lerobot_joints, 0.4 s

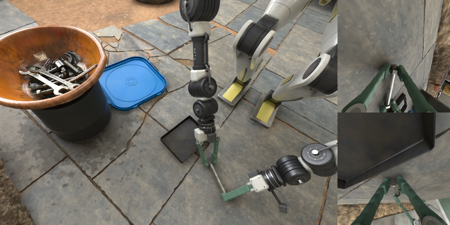R joints 55 9 -66 51 -3 -6 14, 462 5 24, 34 54 -77, -84 54 1, 23. L joints 51 15 -57 53 8 -3 -66, 539 135 30, 59 -36 -73, 60 -42 69, 23. Torso joints 21. Camera 793 -37 747, -47 -29 -83, -62 78 8
{"right_j1.pos": 55.5, "right_j2.pos": 9.0, "right_j3.pos": -66.5, "right_j4.pos": 50.5, "right_j5.pos": -3.2, "right_j6.pos": -6.3, "right_j7.pos": 14.5, "right_grip.pos": 19, "left_j1.pos": 51.4, "left_j2.pos": 15.3, "left_j3.pos": -56.6, "left_j4.pos": 53.0, "left_j5.pos": 8.5, "left_j6.pos": -3.5, "left_j7.pos": -66.1, "left_grip.pos": 18, "t1.pos": 20.8}

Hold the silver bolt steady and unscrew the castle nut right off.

{"right_j1.pos": 56.8, "right_j2.pos": 6.1, "right_j3.pos": -67.1, "right_j4.pos": 43.4, "right_j5.pos": -3.3, "right_j6.pos": -3.0, "right_j7.pos": 13.7, "right_grip.pos": 0, "left_j1.pos": 52.1, "left_j2.pos": 13.6, "left_j3.pos": -57.0, "left_j4.pos": 48.3, "left_j5.pos": 8.2, "left_j6.pos": -2.5, "left_j7.pos": -66.4, "left_grip.pos": 0, "t1.pos": 20.1}
